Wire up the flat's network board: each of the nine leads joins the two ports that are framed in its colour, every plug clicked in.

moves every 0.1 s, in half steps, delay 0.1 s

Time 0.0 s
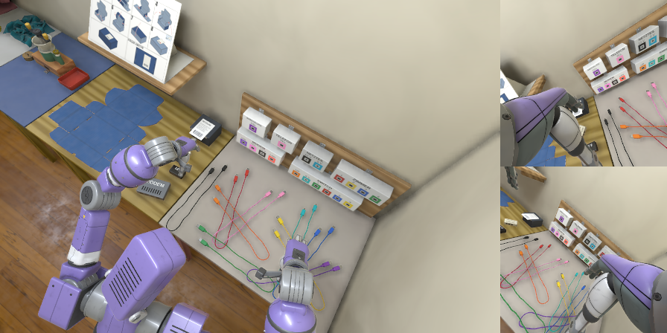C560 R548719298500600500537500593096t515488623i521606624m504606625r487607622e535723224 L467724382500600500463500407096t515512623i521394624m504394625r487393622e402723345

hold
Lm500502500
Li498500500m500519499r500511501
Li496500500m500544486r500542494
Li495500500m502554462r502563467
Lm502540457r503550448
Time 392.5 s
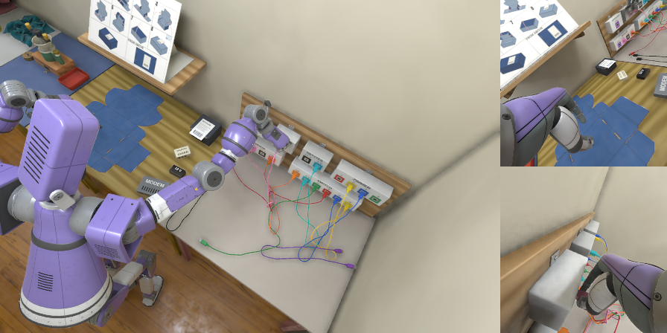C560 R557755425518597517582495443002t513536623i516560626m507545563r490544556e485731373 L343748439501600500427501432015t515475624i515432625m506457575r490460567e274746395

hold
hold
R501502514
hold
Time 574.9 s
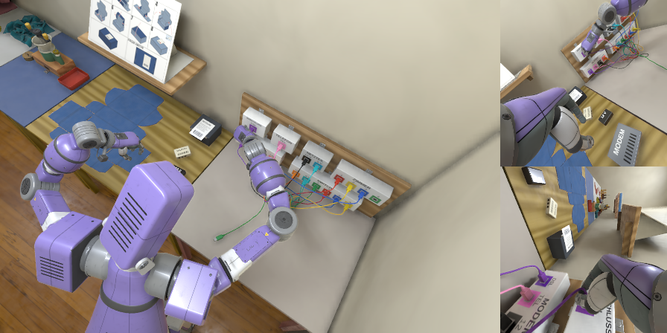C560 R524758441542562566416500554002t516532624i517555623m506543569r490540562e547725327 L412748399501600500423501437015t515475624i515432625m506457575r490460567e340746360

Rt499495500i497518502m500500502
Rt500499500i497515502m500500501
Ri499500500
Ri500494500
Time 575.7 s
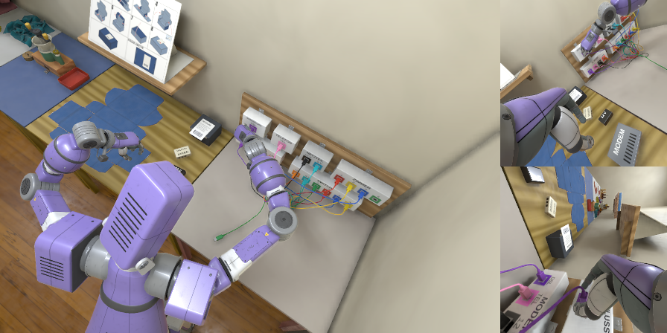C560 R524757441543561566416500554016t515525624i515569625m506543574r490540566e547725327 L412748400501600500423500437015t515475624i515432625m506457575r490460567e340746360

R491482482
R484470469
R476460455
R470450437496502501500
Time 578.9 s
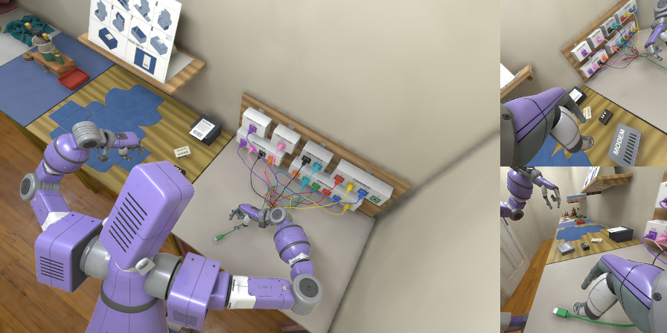C560 R511792349444577469452500588016t515525624i515569625m506543574r490540566e563733276 L412748400501600500423501437015t515475624i515432625m506457575r490460567e340746360

R487548490
R494526495
hold
R500500500
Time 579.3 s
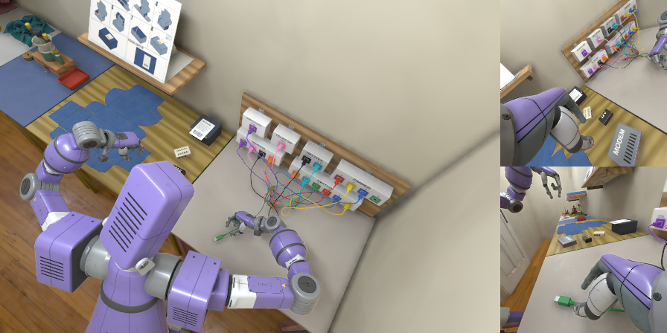C560 R508803347444576469452500588016t515525624i515569625m506543574r490540566e563736277 L412748400501600500423501437015t515475624i515432625m506457575r490460567e340746360

hold
hold
hold
R488504494502500499500
R475510486e500496497
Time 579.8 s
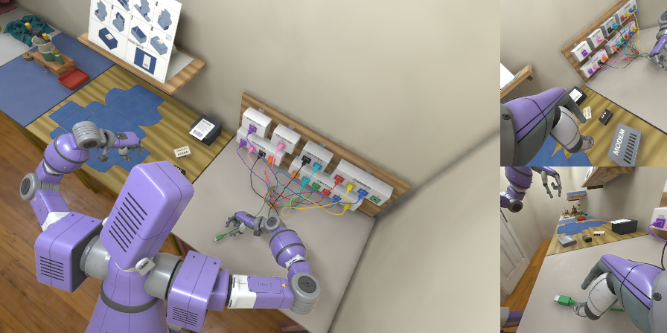C560 R508803346444577469452500588016t515525624i515569625m506543574r490540566e563736277 L412748400501600500423500437015t515475624i515432625m506457575r490460567e340746360

R464518479502502496500e500494497
R463524480504502495500
R470526483
R479526488
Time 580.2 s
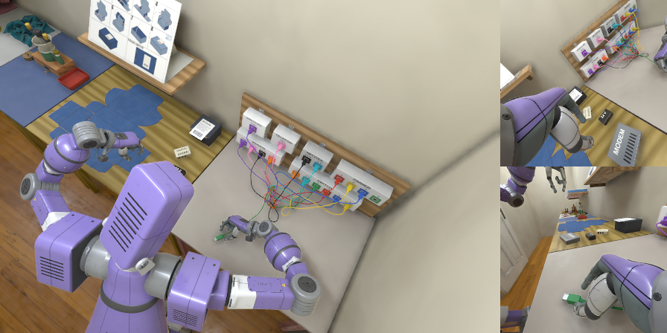C560 R501807343445579471453500588016t515525624i515569625m506543574r490540566e563735276 L412748400501600500423500437015t515475624i515432625m506457575r490460567e340747360

R488522494
R492516496
hold
hold
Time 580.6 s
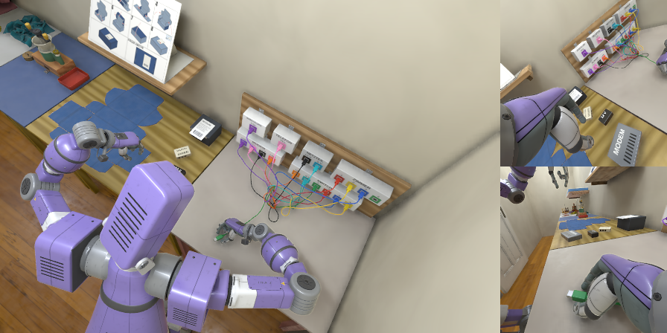C560 R499811342445579471453499588016t516525624i515569625m506543574r490540566e563736277 L412748400501600500423501437015t515475624i515432625m506457575r490460567e340746360

Ri500498500
Rt500506499i501492498m500500499r500500498
Rt500512497i502486496m500500497r500500497
R499502498t500515496i502485496r500500497
Rm500500497r500500497
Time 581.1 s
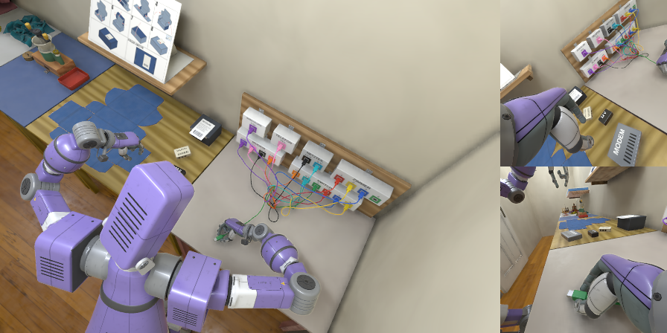C560 R499811341446579471452500588004t516532623i517559623m506543571r490540564e563737277 L412748400501600500423500437015t515475624i515432625m506457575r490460567e340747360

Rt500505499i500496499m500500497r500500497
Rt500501500i499500500m500500497r500500497
Rm500500497r500500497
Rt500502500i500498500m500500497r500501497
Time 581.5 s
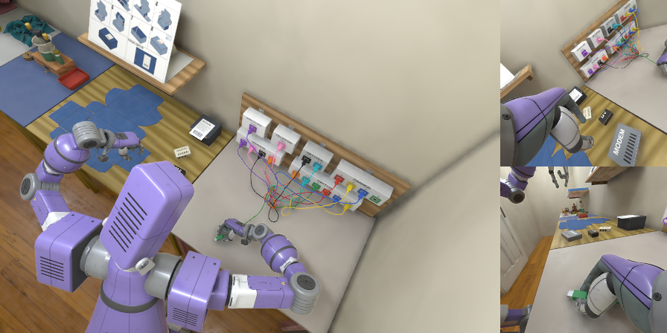C560 R499811341446579471452500588005t516532623i516560624m506543568r490540560e563737277 L412748400501600500423501437015t515475624i515432625m506457575r490460567e340747360

hold
R500502500t500503500i501497500m500501498r500501499
Rt500505499i501495499m500501498r500501499
Rt500506499i501494498
R500498500t500508498i501492497m500501498r500501499
R500494500t500509497i501491497r500501499
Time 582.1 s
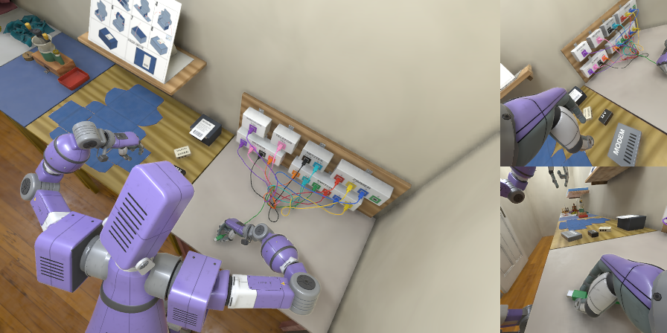C560 R499811341445579471452500588005t516532623i516559624m507544564r490542557e563736277 L412748400501600500423501437015t515475624i515432625m506457575r490460567e340747360

R500482500t500508498i501493498r500501499
R500468500t500502499i500498499
R498456501m500500501
R498452501i500497499
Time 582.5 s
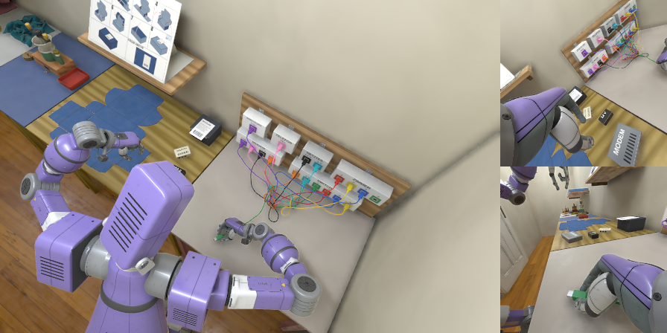C560 R499807341446579471452500588005t516532623i516560624m507545563r490543556e563735276 L412748400501600500423500437015t515475624i515432625m506457575r490460567e340747360

R500460500t500504499i500496499r500500501
hold
R500494500
hold
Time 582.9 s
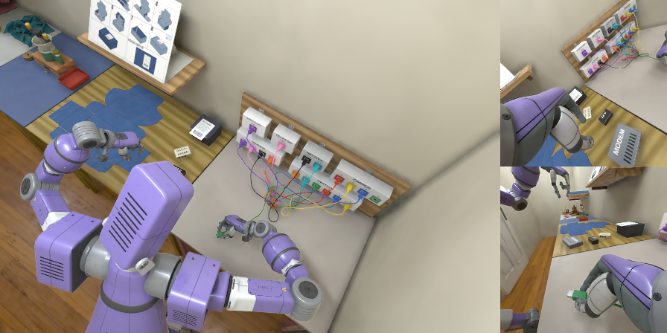C560 R499800341446579471452500588005t515532623i516560624m507545564r490543557e563733273 L412748400501600500423501437015t515475624i515432625m506457575r490460567e340747360

R500500500
hold
B502497499
B506491498
B512483495
B517475493
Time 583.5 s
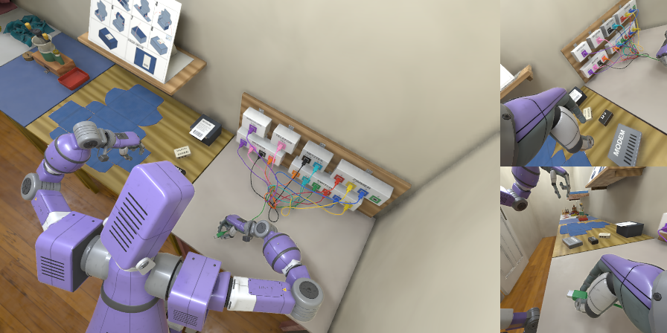C560 R500800342446579471453500588005t515532623i516560624m507545564r490543557e565733273 L413748400501600500423501437015t515475624i515432625m506457575r490460567e342747361

B520471492
B520472492
B516478493
B510487496
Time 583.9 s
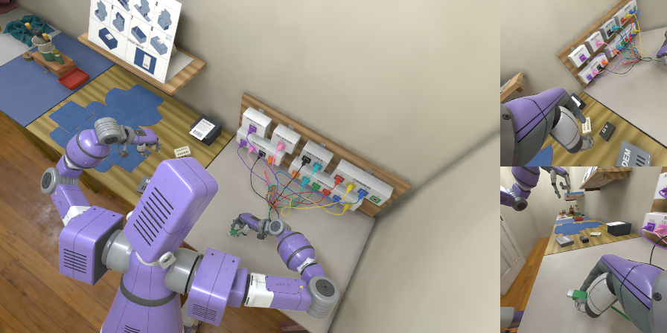C560 R516800345445579472455499589005t515532623i516560624m507545564r490543557e579733275 L431748406501600500421500439015t515475624i515432625m506457575r490460567e359747369

hold
hold
R497498500499500498500
R500500500
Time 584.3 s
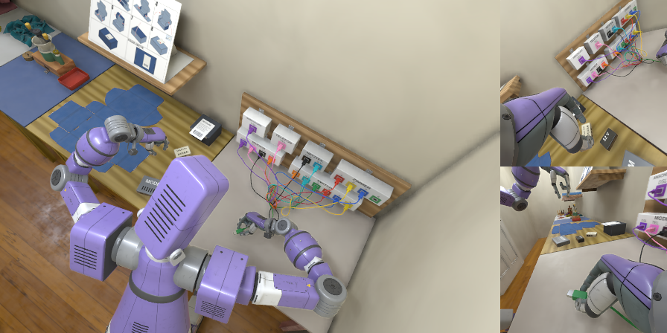C560 R519800346445579473455500589005t515532623i516560624m507545564r490543557e581733275 L433748406501600500421501439015t515475624i515432625m506457575r490460567e361746369

hold
hold
hold
R507482500
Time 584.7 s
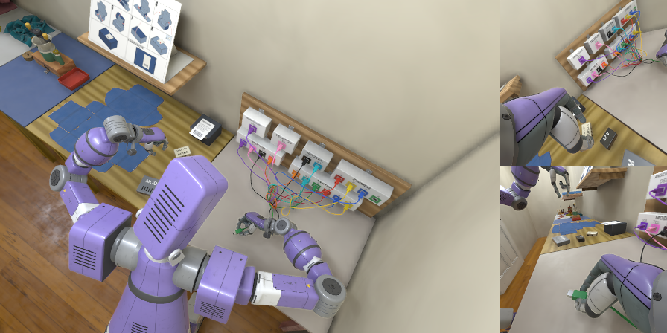C560 R519800346445579472455500589005t515532623i516560624m507545564r490543557e581733275 L433748406501600500421501439015t515475624i515432625m506457575r490460567e361747369

R519460498t500507499i501491498
R534438495500502500500t501508498i502490497r500500499
R544428492500504500500t501509498
R554428489500516500500t501510497m500500499
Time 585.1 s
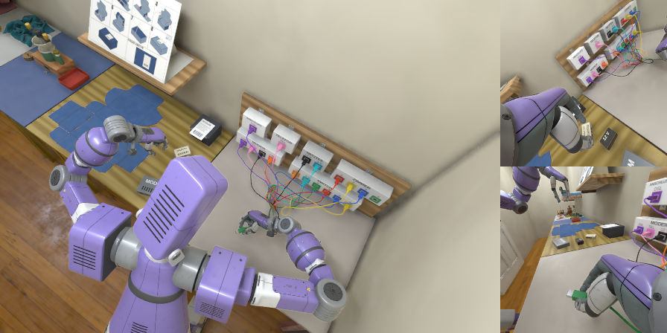C560 R522793345445579473456500590005t515532624i516559624m507545564r490543557e580731271 L434748407501600500421501439015t515475624i515432625m506457575r490460567e361747369

R558436487500528500500t501513496i502488496
R554450485497536500500t501516495i502486494
R550460487497540500500t501510498i501491497r500500499
R552464486500540500500
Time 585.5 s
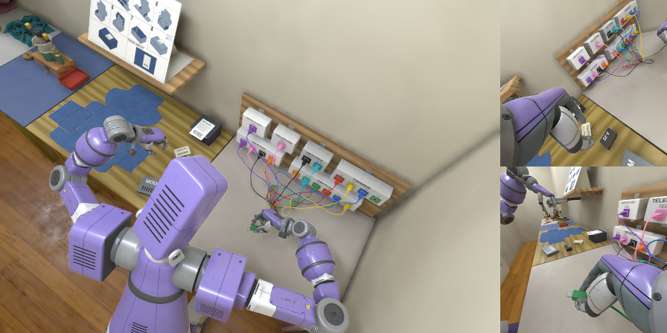C560 R535778343441579484476501597004t516533624i516558624m507545563r490543556e575726254 L434748406501600500421501439015t515475624i515432625m506457575r490460567e361747369

R552466486500540500500e468492434
R554468485500540500500t501510497
R555470486500540500500
R558474487499540498500
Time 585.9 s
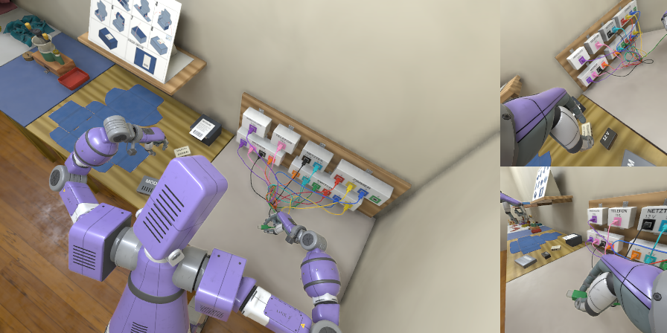C560 R546771341439579502505501600004t516533624i516559624m507545563r490543555e569723241 L434748406501600500421501439015t515475624i515432625m506457575r490460567e361746369

R558474487497540500500
R558476487497540500500
R560476487500540500500
R560478487500538500500
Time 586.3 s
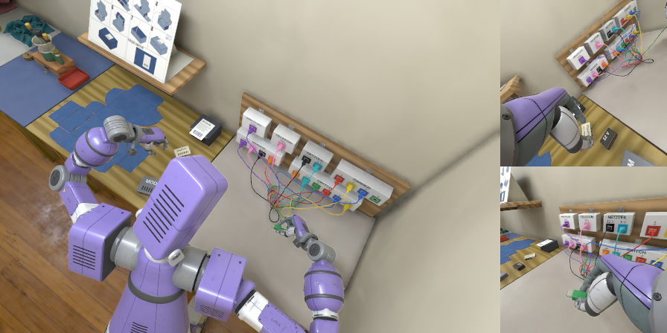C560 R558766339442579518533502594004t516533624i516559624m507545563r490543555e563720234 L433748406501600500421501439015t515475624i515432625m506457575r490460567e360746369

R563480488500540500500
R562482489499540498500
R562484489499540498500
R561484492498540501500
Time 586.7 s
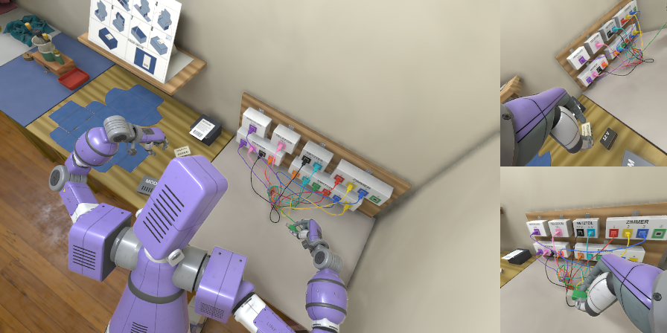C560 R571762337450579534558502581004t515533624i516559625m507545563r490543555e558714230 L433748406501600500421501439015t515475624i515432625m506457575r490460567e361746369

R562486493498540501500e488468497
R561488494499540498500e491462504
R561488494499540498500e492458506
R562486496500540500500
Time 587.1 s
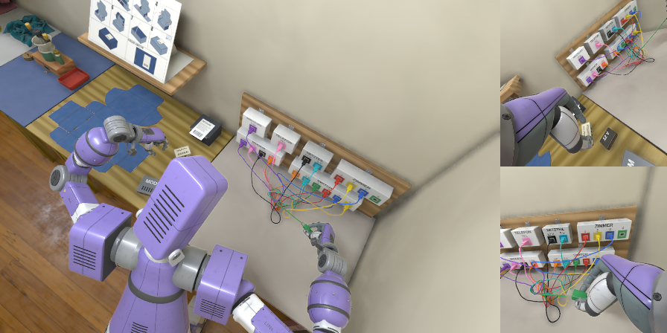C560 R584759336461580546579503561004t515533624i516559625m507545563r490543555e556707230 L434748406501600500421500439015t515475624i515432625m506457575r490460567e361746369

R560490497500540500500
R560490500500542500500
R560492503498542501500
R558492504498540501500
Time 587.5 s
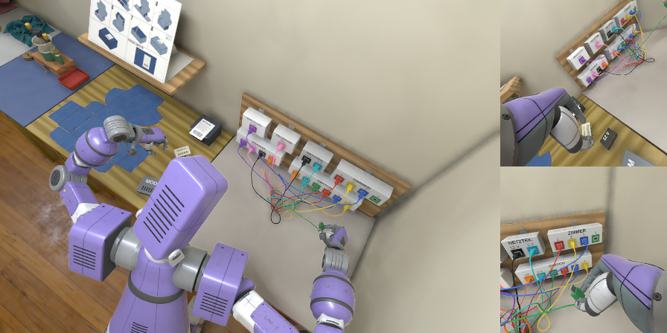C560 R597757336475580555593503537004t515533624i516559624m507545563r490543555e557698235 L433748406501600500421501439015t515475624i515432625m506457575r490460567e361746369

R559494506500542500500t502512496i501488495
R558494507500542500500t502515495i502485494
R556494508500542500500t501509497i501490497e531530522
R553496510500540500500
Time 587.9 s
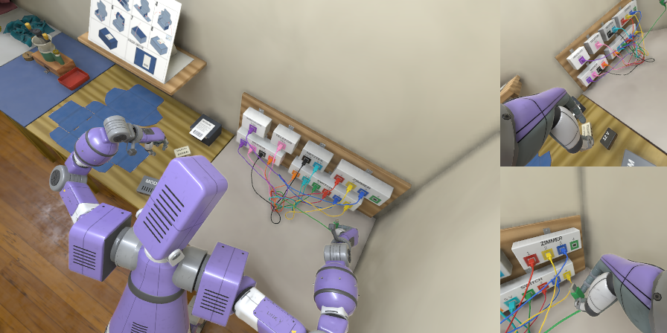C560 R610756338491580559600504508004t516533624i516558624m507545563r490543555e562701239 L433748406501600500421501439015t515475624i515432625m506457575r490460567e361746369

R548496511500538500500
R529498508500524500500
R511498504500510500500
hold
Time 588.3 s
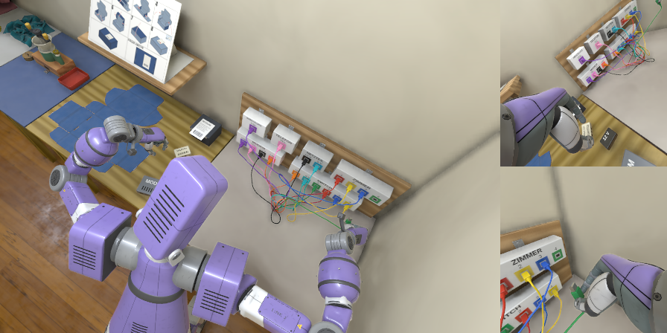C560 R618755339504580560599505487004t517533624i516559625m507545563r490543555e566705244 L434748407501600500421500439015t515475624i515432625m506457575r490460567e361746369

hold
R520500507500516500500i502490496
R540500513500532500500
R547500520500540500500
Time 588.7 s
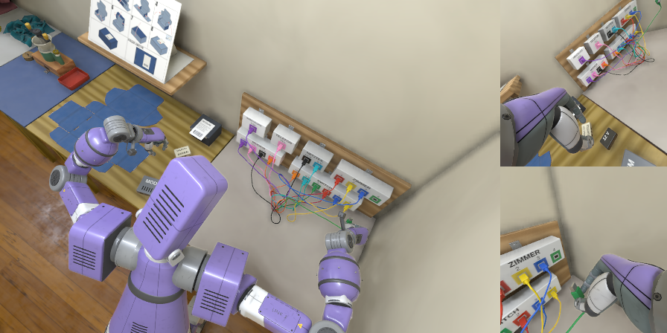C560 R621755340508580559598505479004t517532624i516559624m507545563r490543555e569707247 L433748406501600500421501439015t515475624i515432625m506457575r490460567e361746369

R547500522500540500500t500513497i502488496
R550500527500540500500t500515495i502485494
R554500532500538500500t500518494i503483493
R554502539500526500500t501520493i504480492
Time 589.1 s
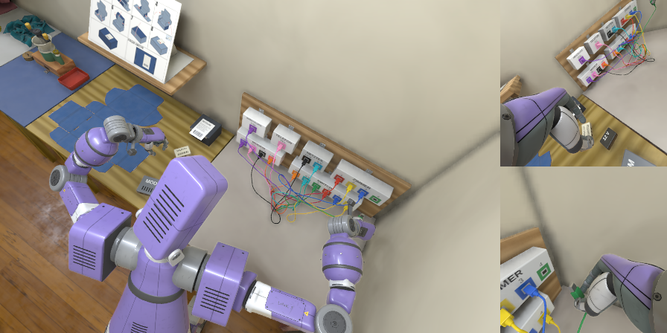C560 R632755345524580555588506453004t517533624i516559624m507545563r490543555e577719261 L433748406501600500421501439015t515475624i515432625m506457575r490460567e361746369

R554502542499514498500t501522492i504478490
R546502541499506498500t501523491i503476489
R537502540i501477489
R528502537
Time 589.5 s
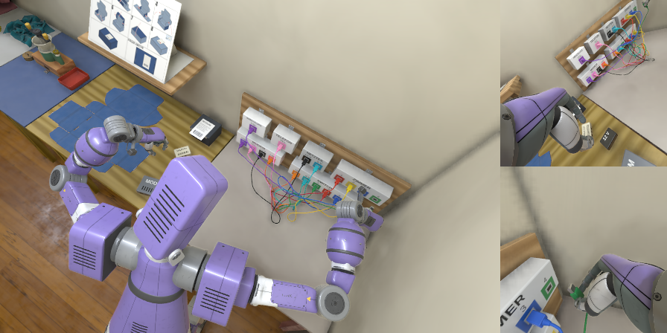C560 R642755352529581552583506445003t516533624i518558625m507545563r490543555e581729272 L434748407501600500421501439015t515475624i515432625m506457575r490460567e361746369

R519502528
R511500514
hold
hold
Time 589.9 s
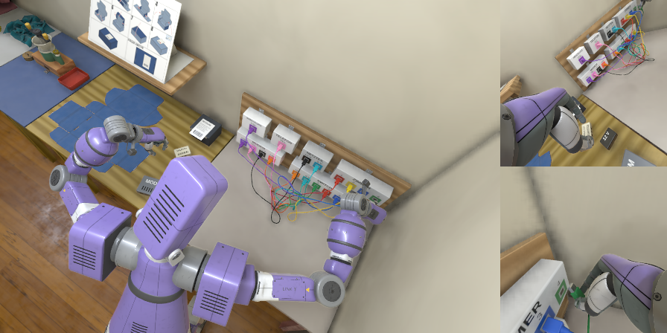C560 R646756358529581552583506444003t516533624i516558624m507545563r490543555e581735281 L433748407501600500421501439015t515475624i515432625m506457575r490460567e361746369

R500500500t501516494i503484493
Rt500509497i502491497
hold
hold
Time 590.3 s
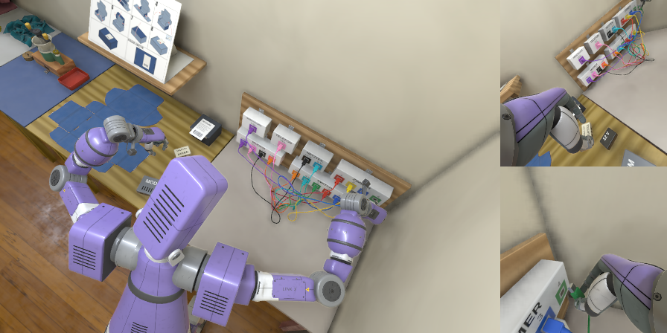C560 R646756358530580552583505444004t516532624i516558625m507545563r490543555e581735281 L433748406501600500421501439015t515475624i515432625m506457575r490460567e361746369

hold
hold
R488506487
R474514472500498500500
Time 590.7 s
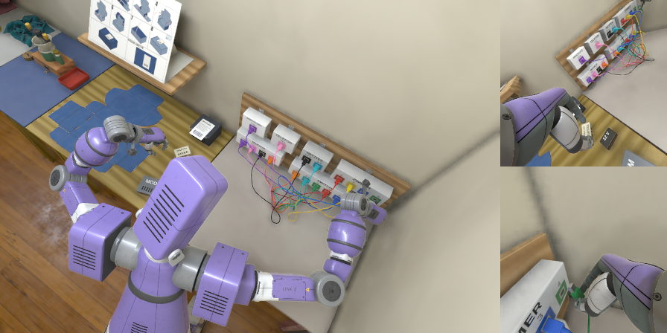C560 R645756358530580552583505444004t516532624i517559625m507545563r490543555e581734279 L434748407501600500421500439015t515475624i515432625m506457575r490460567e361746369

R458524454499496498500t500511497i501489496
R446536445499492498500t500514496i502486495
R441548444499490498500t500517495i502484494
R441556444500488500500t501519493i503482492e474422432
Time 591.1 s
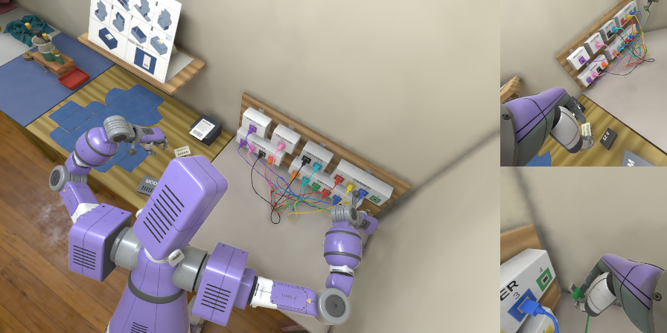C560 R635763348529580553585503448004t516533624i516558625m507545563r490543555e578721263 L434748406501600500421501439015t515475624i515432625m506457575r490460567e361746369

R446564451500488500500t502521492i504479490
R449570456500488500500t502523491i504477489
R454576462500488500500
R459580468499488498500
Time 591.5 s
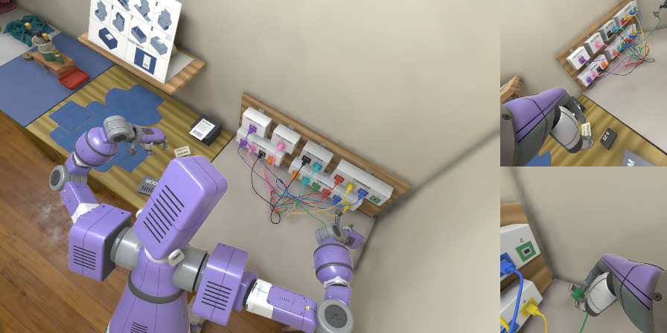C560 R624777338525579555590503456003t515533624i519558624m507545563r490543555e574711255 L433748406501600500421501439015t515475624i515432625m506457575r490460567e361747369

R465586476499486498500t503523491
R472586486500486497500
R481582494500486497500t506520493i500480491
R487574502500488497500t505512496i498488495
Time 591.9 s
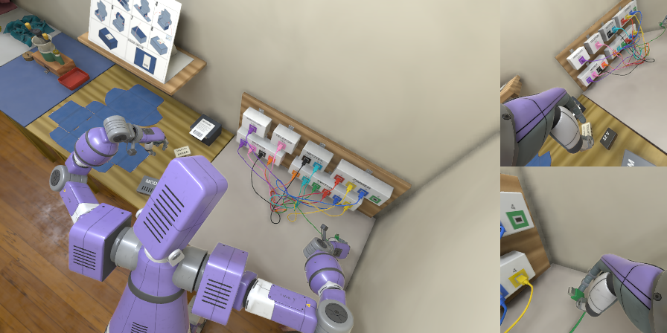C560 R618795335521579558594501465003t514534624i520558625m507545563r490543555e575714256 L433748406501600500421501439015t515475624i515432625m506457575r490460567e361747369

R496560511499490498500t505510497i498489496
R499552518t504509497i499491496
R504540522500498500500i501491497
R505534524t502511497i502490497
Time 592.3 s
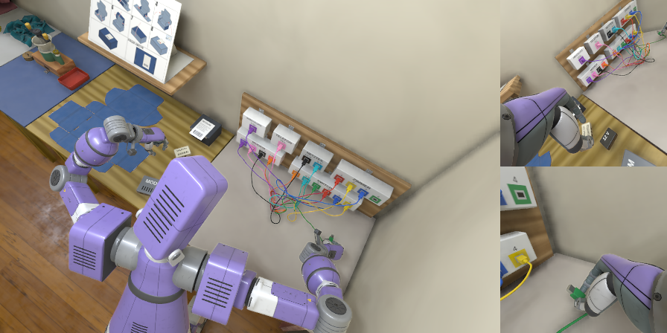C560 R618805338519579558595500469004t517532624i516558624m507545563r490543555e578722261 L433748406501600500421501439015t515475624i515432625m506457575r490460567e361747369

R508524524t500510497i501491497
R508516524t500509498
R507508520
R504504515
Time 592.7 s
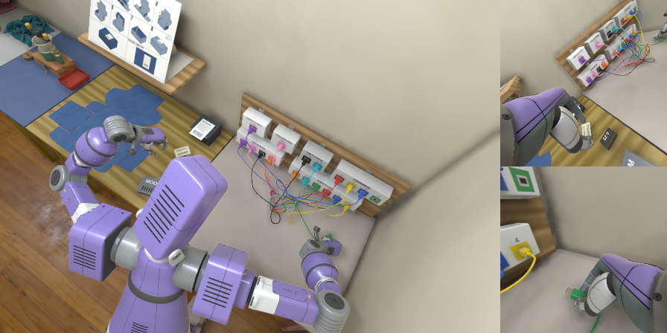C560 R619809342519579559595500469004t518533624i516559625m507545563r490543555e579727263 L434748406501600500421501439015t515475624i515432625m506457575r490460567e361747369

R502502509
Rt499509497
hold
hold
